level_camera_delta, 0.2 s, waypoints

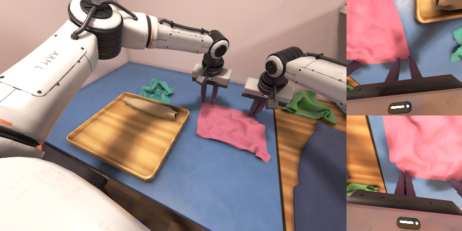R 322 380 435, 19 93 33, -88 1 48, 2. L 154 371 515, 13 95 28, -91 0 42, 29. Base. Head 32 42. Camera 397, 0 67 74, 100 0 0

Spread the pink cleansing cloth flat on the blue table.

R500502500500500501501 L502505502500500500500 B500500500 E501500
